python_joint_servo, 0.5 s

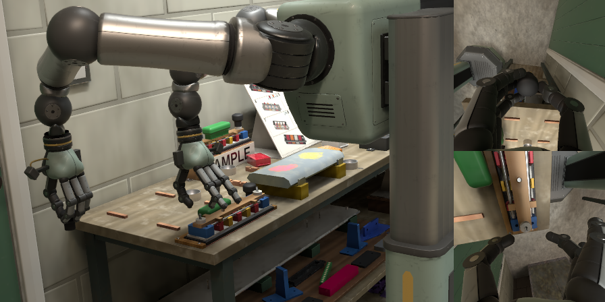R joints 95 -4 -105 93 -69 12 10, 389 117 93, -15 7 -99, -99 2 15, 52, tips 0 -34 138, 23 95 135, 0 35 141, -23 92 138. L joints 108 48 -123 89 -70 12 -48, 567 358 119, 1 -1 -100, 100 4 1, 31, tips 0 22 145, 23 -15 145, 0 -26 147, -23 -13 144. Torso joints 790. Base. Camera -568 1221 585, 60 -76 -25, -79 -60 -6
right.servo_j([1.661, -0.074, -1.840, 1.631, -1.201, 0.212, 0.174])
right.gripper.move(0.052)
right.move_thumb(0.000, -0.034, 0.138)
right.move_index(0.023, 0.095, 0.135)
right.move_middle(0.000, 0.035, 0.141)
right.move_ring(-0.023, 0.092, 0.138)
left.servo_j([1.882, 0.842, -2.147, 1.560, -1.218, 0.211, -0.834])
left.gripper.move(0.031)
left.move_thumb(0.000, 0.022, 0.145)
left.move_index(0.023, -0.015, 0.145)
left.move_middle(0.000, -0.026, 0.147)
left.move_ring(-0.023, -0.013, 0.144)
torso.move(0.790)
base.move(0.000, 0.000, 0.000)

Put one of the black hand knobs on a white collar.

right.gripper.move(0.126)
right.move_thumb(0.000, -0.075, 0.145)
right.move_index(0.023, 0.074, 0.147)
right.move_middle(0.000, 0.073, 0.146)
right.move_ring(-0.023, 0.078, 0.145)
left.gripper.move(0.016)
left.move_thumb(0.000, 0.009, 0.140)
left.move_index(0.023, -0.014, 0.145)
left.move_middle(0.000, -0.007, 0.140)
left.move_ring(-0.023, -0.012, 0.144)
